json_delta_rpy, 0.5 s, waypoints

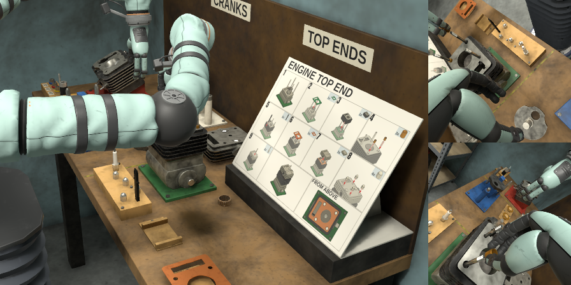R 514 65 1022, 0 0 -100, 0 100 0, 4, tips 13 32 104, 20 49 105, 5 48 105. L 517 305 1032, -2 44 -90, 2 90 44, 48, tips 13 -9 105, 20 -70 105, 5 -70 105. Base. Camera 71 -991 1477, 42 79 -44, 89 -46 2

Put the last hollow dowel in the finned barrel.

{"right": {"position": {"x": 0.9, "y": 1.8, "z": -8.0}, "rotation": {"roll": 0.5, "pitch": 2.3, "yaw": -0.4}, "grip": 0.00, "thumb": {"thumb_x": 1.0, "thumb_y": 6.8, "thumb_z": -2.0}, "index": {"index_x": -0.8, "index_y": -4.2, "index_z": -1.6}, "middle": {"middle_x": 0.9, "middle_y": -1.4, "middle_z": -1.1}}, "left": {"position": {"x": 0.2, "y": -0.7, "z": 0.1}, "rotation": {"roll": 0.2, "pitch": 0.1, "yaw": -0.1}, "grip": 0.60, "thumb": {"thumb_x": -0.3, "thumb_y": 0.4, "thumb_z": 0.2}, "index": {"index_x": 0.0, "index_y": 0.2, "index_z": 0.0}, "middle": {"middle_x": 0.2, "middle_y": 0.3, "middle_z": 0.0}}, "base": {"forward": 0.0, "left": -0.2, "turn_left": 0.0}}
